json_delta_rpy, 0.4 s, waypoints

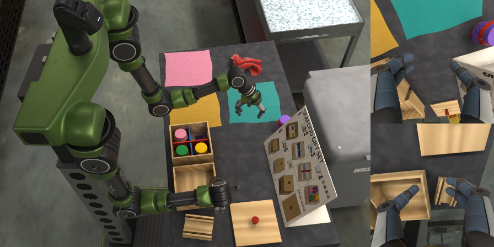R 421 -133 120, 0 0 -100, 16 -99 0, 54, tips 0 -36 145, 12 35 147, -12 35 146. L 559 296 142, 0 0 -100, 96 -28 0, 71, tips 0 45 146, 12 -43 146, -12 -44 147. Base. Camera 429 -766 1566, -9 57 -81, 100 7 -7

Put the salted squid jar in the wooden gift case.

{"right": {"position": {"x": 0.3, "y": 0.0, "z": -0.4}, "index": {"index_x": 0.0, "index_y": 0.3, "index_z": 0.0}, "middle": {"middle_x": 0.0, "middle_y": 0.3, "middle_z": 0.0}}, "left": {"position": {"x": 158.3, "y": 15.2, "z": -20.9}, "rotation": {"roll": 0.1, "pitch": 0.2, "yaw": 4.8}, "thumb": {"thumb_x": 0.0, "thumb_y": 0.3, "thumb_z": 0.0}, "index": {"index_x": 0.0, "index_y": -0.4, "index_z": 0.0}, "middle": {"middle_x": 0.0, "middle_y": -0.4, "middle_z": 0.0}}, "base": {"forward": 0.0, "left": 0.3, "turn_left": 0.0}}
